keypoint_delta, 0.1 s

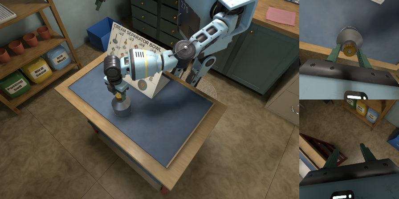R -379 689 1277, -55 83 -12, -22 -1 97, 66. L -157 747 529, 0 100 0, 81 0 -59, 52. Base. Camera 903, 0 83 56, 100 0 0

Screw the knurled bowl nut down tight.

R500499500501501496499501504 L501500499503500497496500503 B500500500
